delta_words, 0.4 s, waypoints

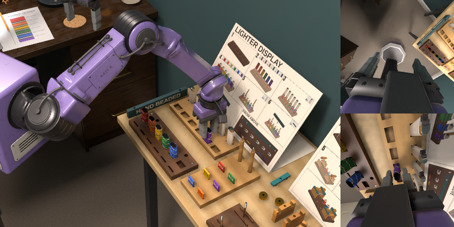R 121 1165 1140, 0 100 0, 86 0 51, 30. L -275 901 1372, 0 100 0, 86 0 -51, 94. Base. Camera 1225, 0 69 72, 100 0 0

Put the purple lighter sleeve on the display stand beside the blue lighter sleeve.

R down 7 tipaway 0 L left 1 B500500500
